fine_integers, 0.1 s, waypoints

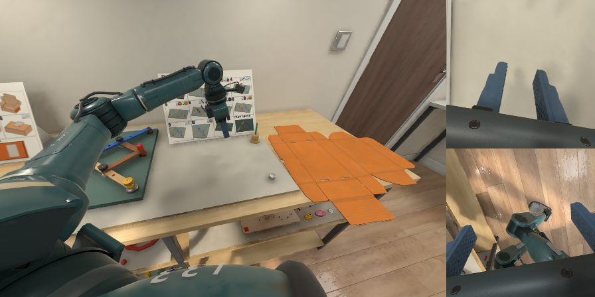R 247 -431 112, 0 0 -100, -84 -55 0, 110. L 546 216 123, 12 -19 -97, -84 -54 0, 31. Base. Camera 108 34 422, 72 31 -63, 40 -92 0
24741,-43077,11173,-27623,14929,-4,11000,54625,21574,12327,26462,-14465,2987,3149,0,0,0

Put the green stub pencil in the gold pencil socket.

24743,-43069,11215,-27616,14925,3,11000,59385,18643,12416,28489,-10330,3810,3149,-13,18,1
